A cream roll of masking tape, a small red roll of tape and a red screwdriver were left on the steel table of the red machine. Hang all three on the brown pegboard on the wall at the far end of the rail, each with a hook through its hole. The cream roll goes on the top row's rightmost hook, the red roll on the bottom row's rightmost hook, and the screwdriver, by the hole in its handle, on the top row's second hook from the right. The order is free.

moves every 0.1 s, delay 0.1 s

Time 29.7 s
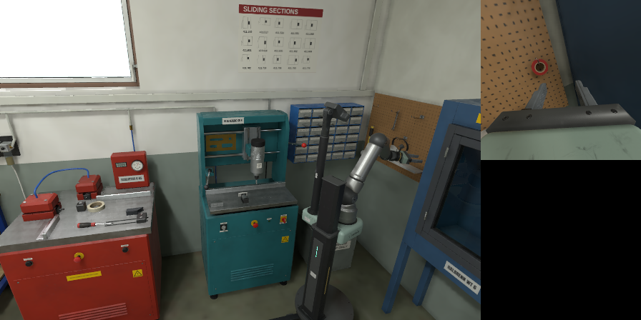C522 R821670684598509484483514402057e712620632

R449517479494499522500
R449519481496498521500
R449520482498496521500
R449521484499494521500
R449521486501493520500
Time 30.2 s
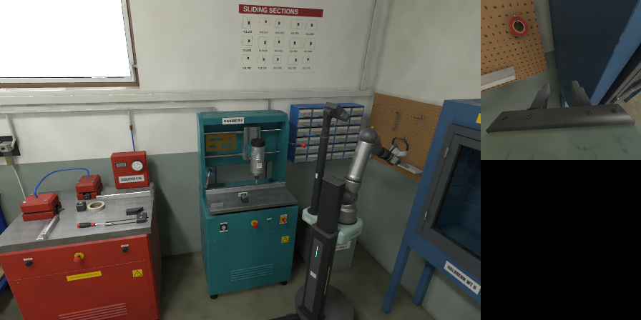C522 R792679672588545484484495401044e689610620

R449522489502492519500
R451521491503491518500
R455520494504491516500
R464516497504492513500
R475510498503495509500
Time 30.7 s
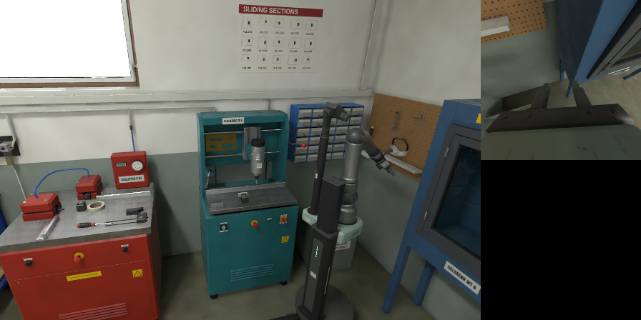C522 R765691665569572498502496400044e667608610

R486506499502497505500
hold
hold
hold
B499500501
